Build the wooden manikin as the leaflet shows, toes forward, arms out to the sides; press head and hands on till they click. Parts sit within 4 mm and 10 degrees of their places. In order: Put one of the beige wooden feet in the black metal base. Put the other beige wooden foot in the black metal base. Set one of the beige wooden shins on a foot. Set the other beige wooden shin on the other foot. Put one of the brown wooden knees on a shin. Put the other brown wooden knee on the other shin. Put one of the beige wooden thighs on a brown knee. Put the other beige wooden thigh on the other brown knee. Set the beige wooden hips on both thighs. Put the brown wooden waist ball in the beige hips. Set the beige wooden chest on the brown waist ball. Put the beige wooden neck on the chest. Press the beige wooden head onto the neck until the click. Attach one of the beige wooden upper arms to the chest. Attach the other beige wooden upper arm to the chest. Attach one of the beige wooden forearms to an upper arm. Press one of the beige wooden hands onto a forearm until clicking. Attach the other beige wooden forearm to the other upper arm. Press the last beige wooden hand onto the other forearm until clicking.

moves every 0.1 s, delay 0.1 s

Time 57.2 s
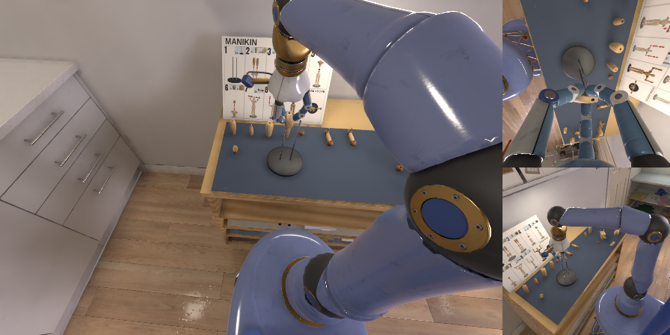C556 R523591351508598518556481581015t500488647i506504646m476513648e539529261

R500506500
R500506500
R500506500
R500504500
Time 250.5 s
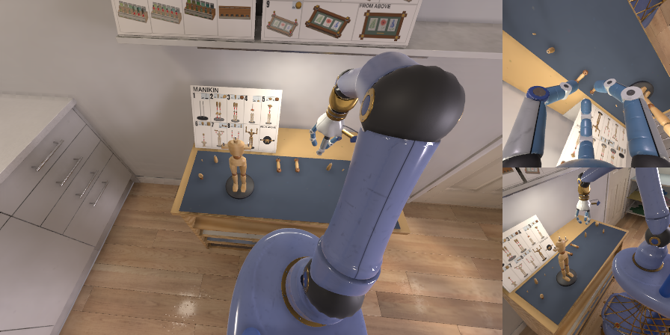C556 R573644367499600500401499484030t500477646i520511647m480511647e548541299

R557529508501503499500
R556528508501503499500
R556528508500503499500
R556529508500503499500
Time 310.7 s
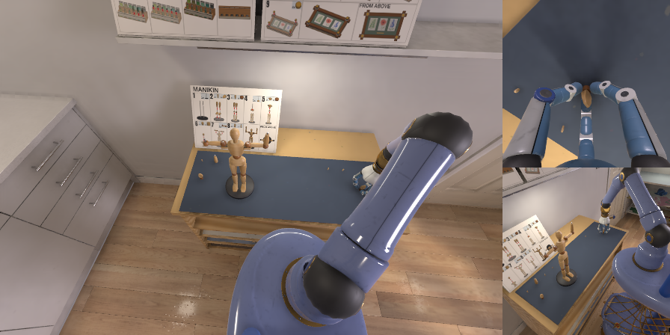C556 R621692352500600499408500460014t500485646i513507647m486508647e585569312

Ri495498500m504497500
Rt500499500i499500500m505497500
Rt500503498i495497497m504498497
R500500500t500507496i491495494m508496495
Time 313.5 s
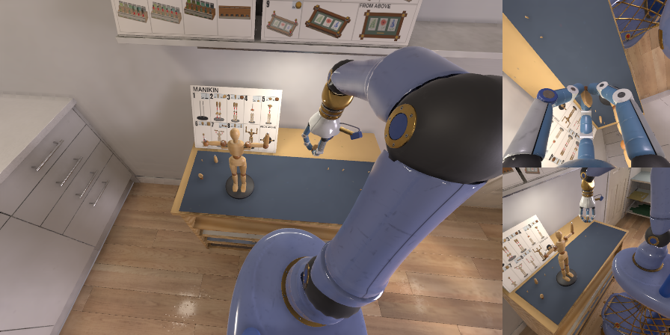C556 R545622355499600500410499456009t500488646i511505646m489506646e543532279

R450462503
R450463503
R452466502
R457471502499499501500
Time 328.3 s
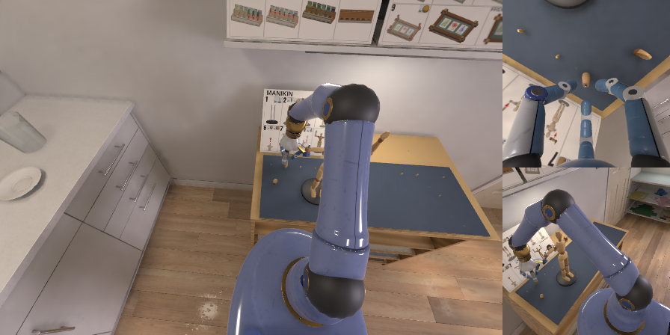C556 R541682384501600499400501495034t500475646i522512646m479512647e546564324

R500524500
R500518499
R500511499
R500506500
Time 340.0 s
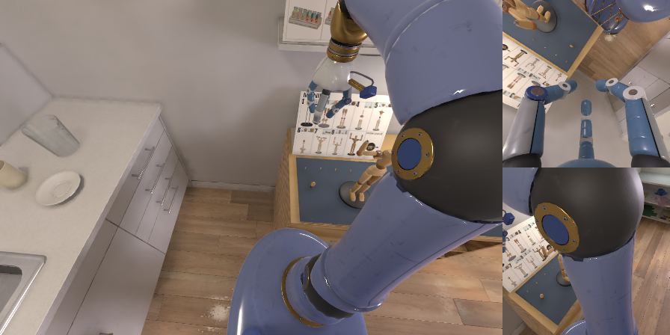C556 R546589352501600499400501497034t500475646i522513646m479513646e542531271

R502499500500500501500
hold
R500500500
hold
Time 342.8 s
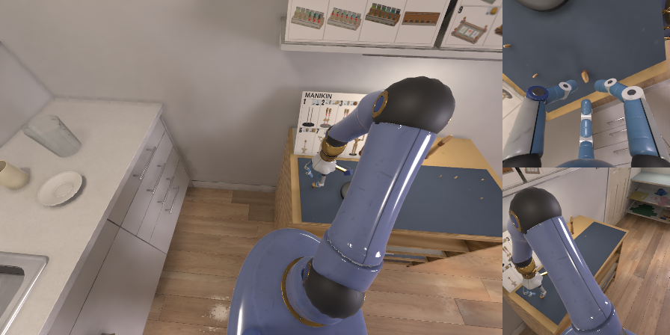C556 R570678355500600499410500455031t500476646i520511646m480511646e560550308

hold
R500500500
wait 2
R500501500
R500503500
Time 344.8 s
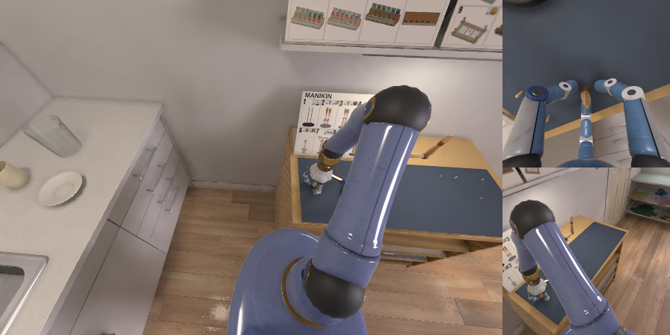C556 R570692355500600499410500456026t500479646i518510646m482510646e562558316

Rt500504500i496498500m504498500
Rt500504500i496498500m504498500
Rt500504500m504498500
Rt500504500i496498500m504498500
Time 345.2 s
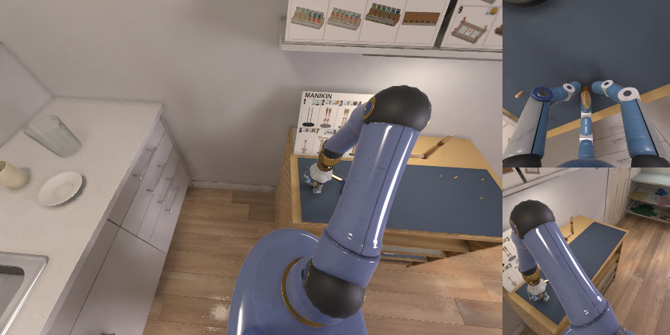C556 R570692355500600499410500456016t500484646i514508646m486508646e562558316

Rt500504500i496498500m504498500
Rt500504500i496498500m504498500
Rt500505500i496497500m500499500
R500499500t500502499i497498498m504497498
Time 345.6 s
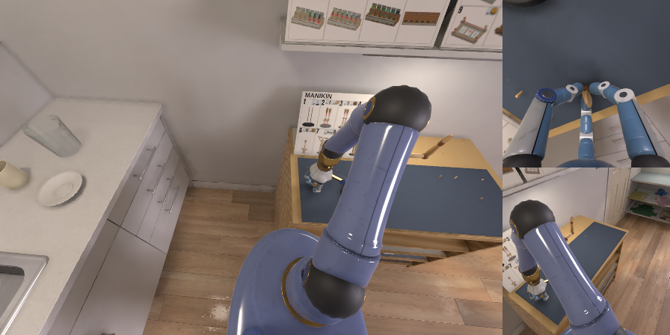C556 R570692355500600499410500456011t500487647i512507647m488507647e562558316

R500497500t500505497i493496495m508495495
R500494500t500505496i492495494m510495494
R500490500i493496496
R499486500m508496496
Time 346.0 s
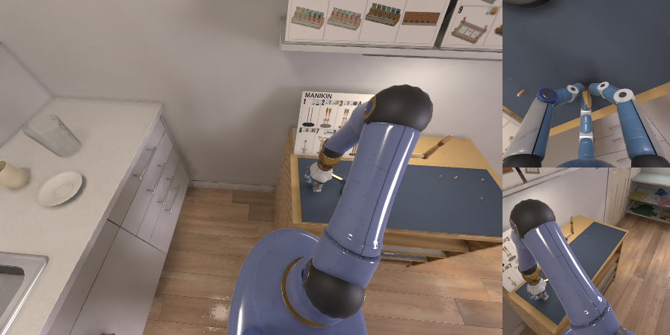C556 R570690355500600499410500456009t500488646i511506646m489506646e562557315

R498480500
R494475501
R489469503
R481464505
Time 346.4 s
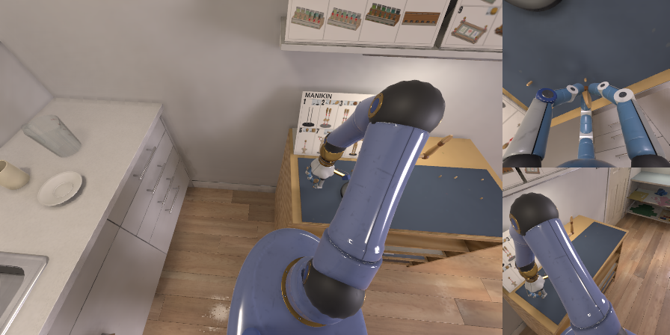C556 R568681356501600499410500456009t500488646i511506646m489506646e559550309

R474459506
R471456506
R471453506
R478451505
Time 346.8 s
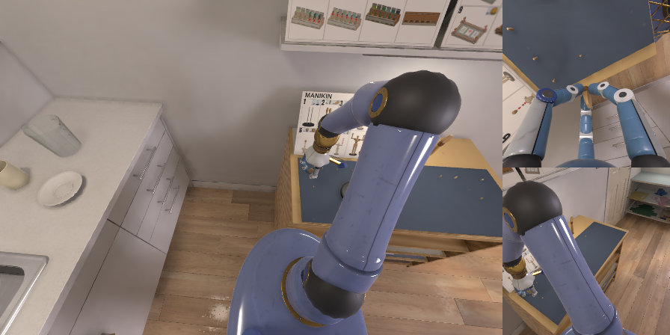C556 R557663358501600500410501456009t500488646i511506646m489506646e551542299

R488450502
R501450498500500500500
R515450494
R526449491
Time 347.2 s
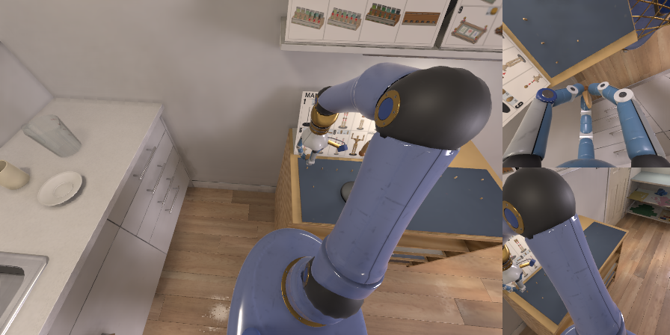C556 R554642358501600500410501456009t500488646i511506646m489506646e548536287

R534450488499500500500
R539450487499500499500
R540449487500500499500
R539451488
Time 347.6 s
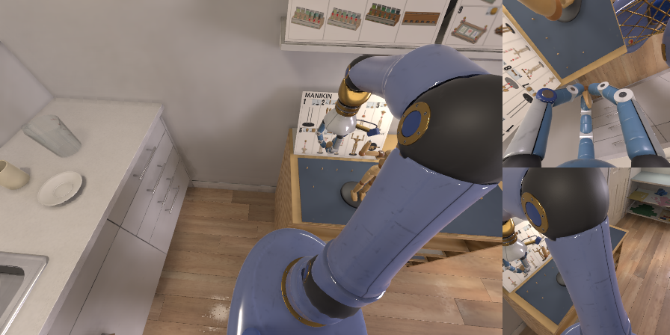C556 R570617353502600501410502456009t500488646i511506646m489506646e548532277

R538455488499500499500
R534464490499499499500
R529474491
R523484493500500499500
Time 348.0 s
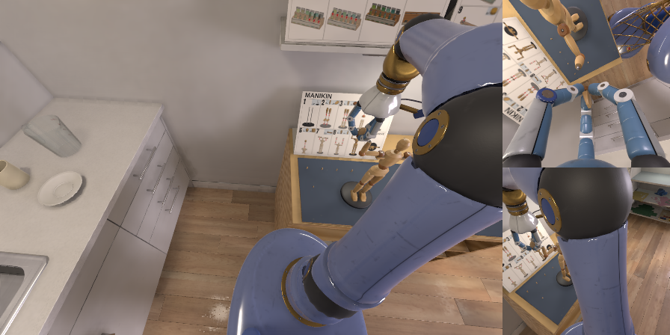C556 R583602349502600501410502456009t500488646i511506646m489506646e549532274

R516493495
R510500497
R504504499
R501505500
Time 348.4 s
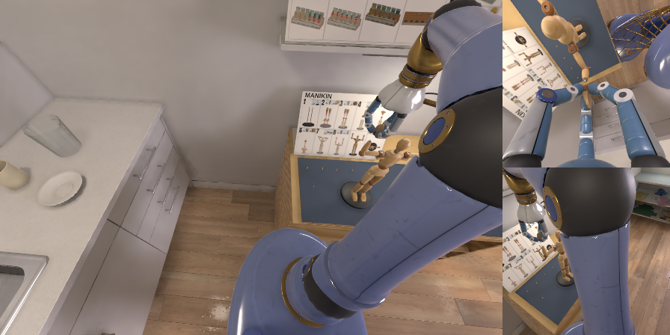C556 R589600347503600501410503456009t500488646i511506646m489506646e550532274

hold
hold
hold
hold
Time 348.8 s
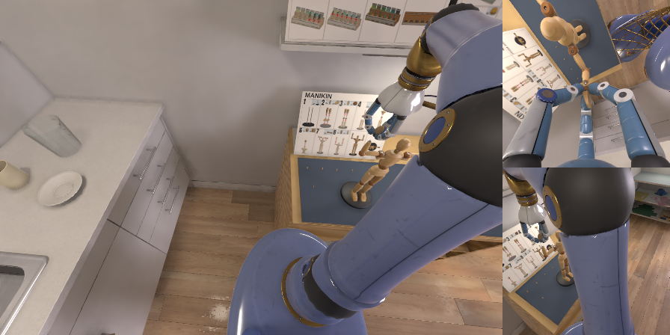C556 R589601347503600501410503456009t500488646i511506646m489506646e550532274

hold
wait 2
R500502501498496500500
R500505502495492500500
R500509503494490500500
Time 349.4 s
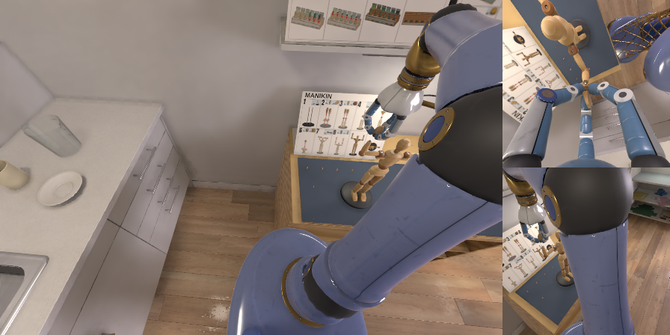C556 R589602347503600496414501449009t500488646i511506646m489506646e551532276

R500510503495490500500
R500509501497494500500
R500508500
R500506500
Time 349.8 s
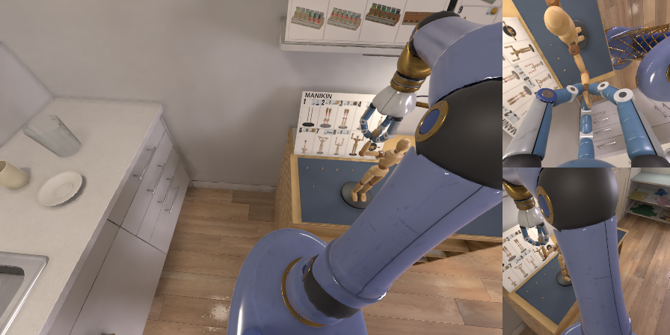C556 R589606348503600493418499443009t500488646i511506646m489506646e552533279

R501503500
hold
hold
hold
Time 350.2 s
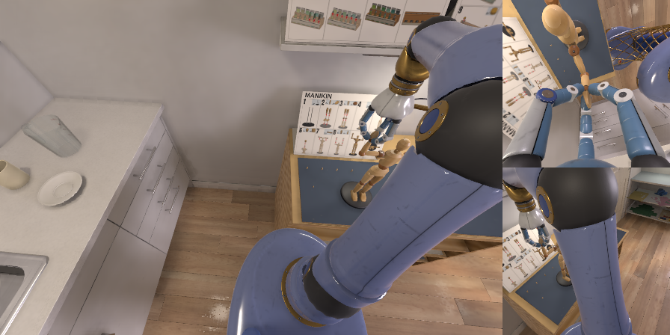C556 R589607348503600493418499443009t500488646i511506646m489506646e553533279

Ri493498496m509496495
hold
hold
R500502500
R500504500
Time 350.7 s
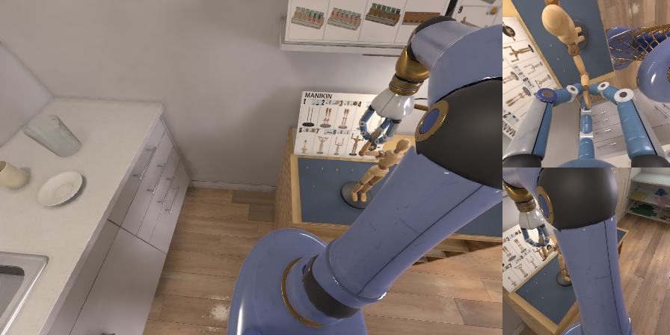C556 R589607348503600493418499443009t500488646i511507645m489506646e553533279

R501505500499500501500
R501506500
R501505500500500501500
R501504500500500501500
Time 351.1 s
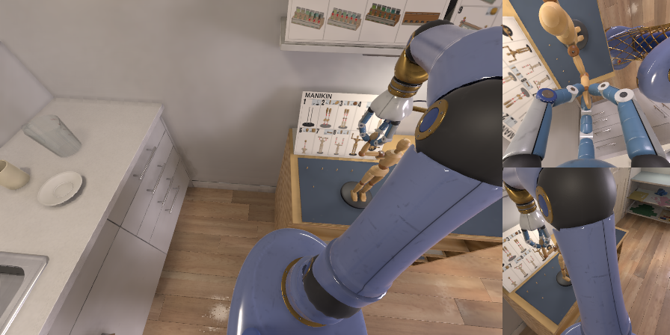C556 R589609348502600492418497443009t500488645i511507645m489507646e553534280

R501503500
hold
hold
hold
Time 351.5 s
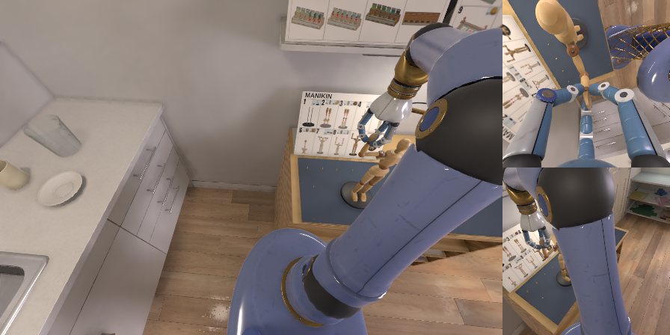C556 R589610348502600492418497443009t500488645i510507645m489507646e554534280

R501499500
R501497500
R500496500
R500496500
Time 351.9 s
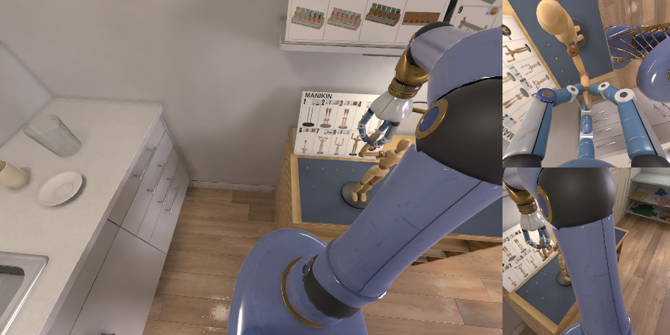C556 R589609348502600492418497443009t500488645i511507645m489507646e553534280

Rt500504499i494496498
hold
hold
hold
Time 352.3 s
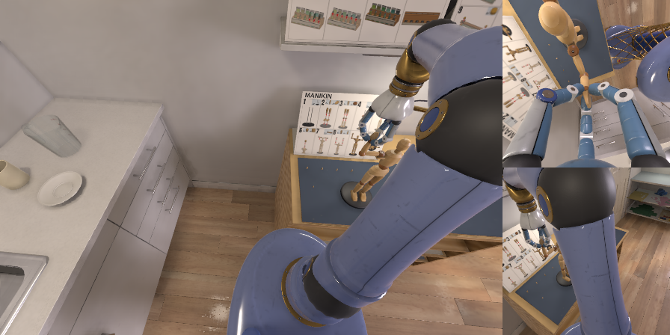C556 R589608348502600492418497443009t500488646i511506646m490507646e553534280

Rt500503498i495498497m506497497
Rt500501499i498499499m502499499
Rt500499500i501500500m499500500
Rt500499500i501501500m499501500
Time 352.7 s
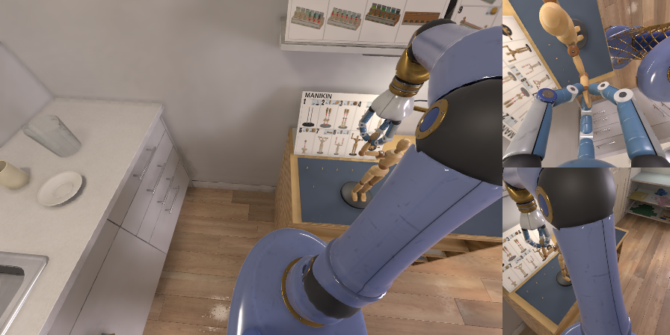C556 R589608348502600492418497443010t500487646i511506646m489507646e553534280

Rt500498500i502501500m498501500
Rt500497500i502501500m498501500
Rt500494500i505503500m495503500
Rt500492500i507504500m494504500
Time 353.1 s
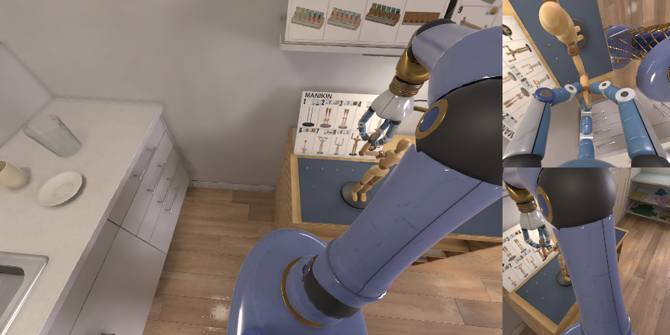C556 R589608348502600492418497443016t500483646i514508646m486508646e553534280

Rm494503500
hold
R500499500
R500496500
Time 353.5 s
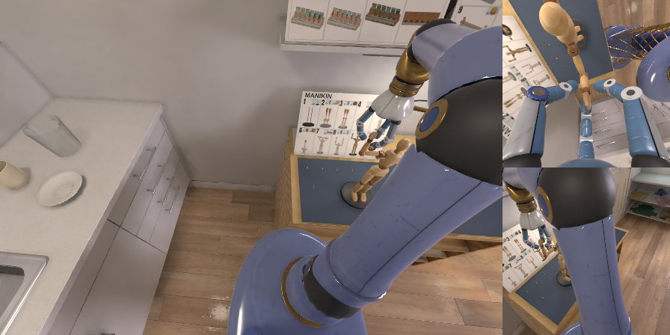C556 R589608348502600492418497443029t500477646i520511646m481511646e553534280

R500492500
R500485500
R500477500
R502470500500502500500
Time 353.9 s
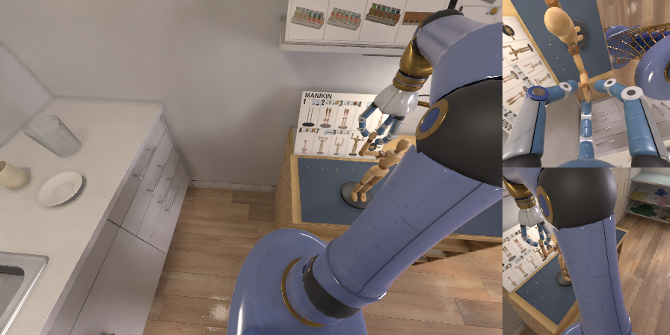C556 R589602348502600492418497443030t500477646i520511646m480511646e553534280

R504467500500506500500
R508468500501511500500
R512471500501515499500
R516477500501521499500
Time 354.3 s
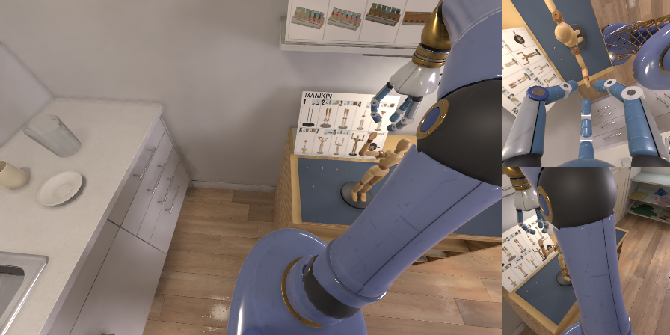C556 R593588348502600493410498455030t500477646i520511646m480511646e554534280

R519484501501525499500
R522491501502529499500
R523495500502531499500
R523496499502531499500
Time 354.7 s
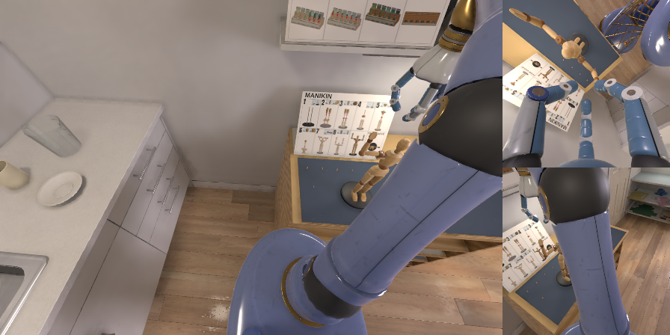C556 R601583348501600495400501496030t500477646i520511646m480511646e558536284

R523495500502531499500
R521496500502529500500
R520496500502526500500
R516497500501522500500
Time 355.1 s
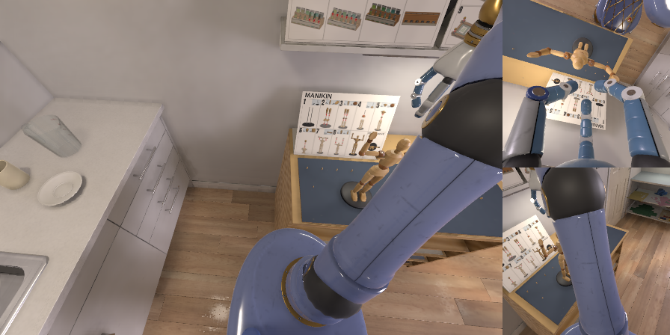C556 R611581348500600498409500542030t500477646i520511646m480511646e562538287

R513498500501517500500
R509498500501512500500
R505498500501507500500
hold
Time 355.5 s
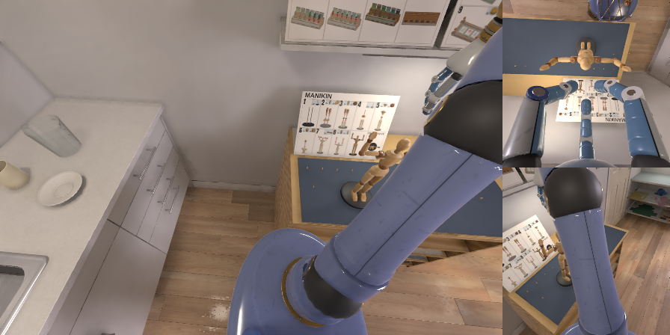C556 R615580348499600500417500556030t500477646i520511646m480511646e564540289

hold
R500500500
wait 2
R500497500
R500493498
R499490493
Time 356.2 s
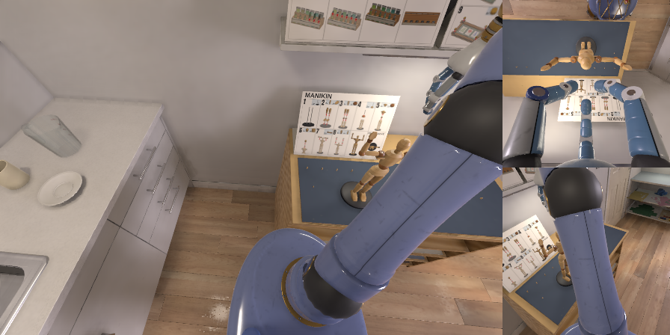C556 R615579348500600500417500555030t500477646i520511646m480511646e564540289

R498488485
R498486474
R497485464
R496488456
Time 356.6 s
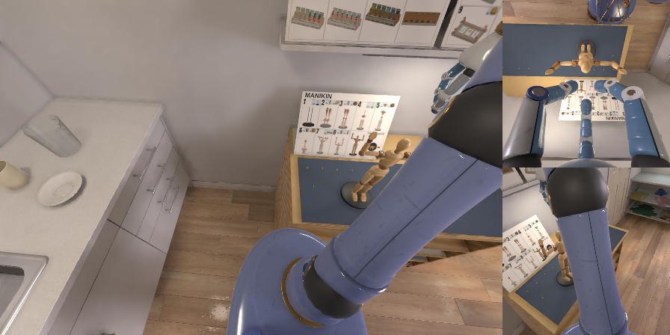C556 R614574340500600500417500555030t500477646i520511646m480511646e561536282

R496491453
R497494457499501500500
R497496466
R498497477499500500500
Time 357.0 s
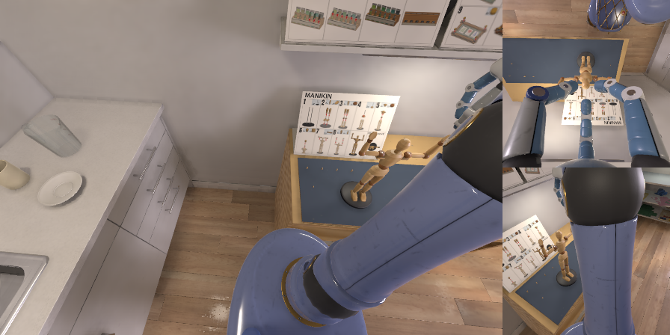C556 R613571322500600500417500556030t500477646i520511646m480511646e553531270

R499498485
hold
R500500498
hold
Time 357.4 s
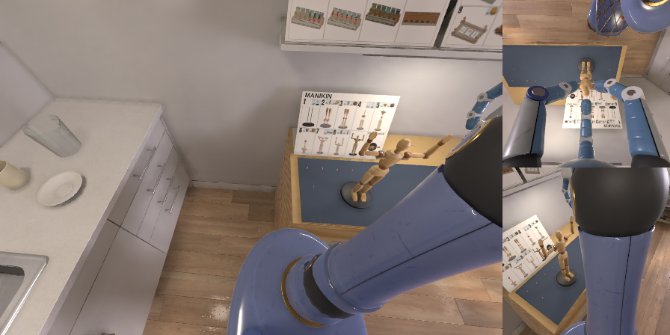C556 R612570316500600500417500556030t500477646i520511646m480511646e552531267

hold
hold
hold
hold
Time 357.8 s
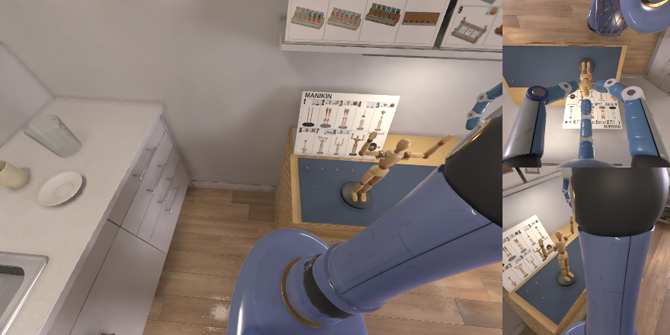C556 R612570316500600499417500556030t500477646i520511646m480511646e552531267

hold
hold
hold
hold
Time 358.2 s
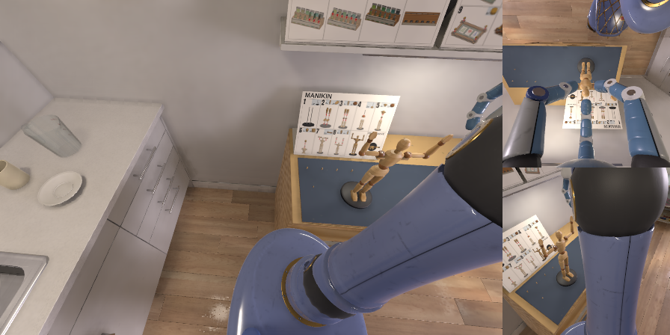C556 R612570316500600499417500556030t500477646i520511646m480511646e552531267

done
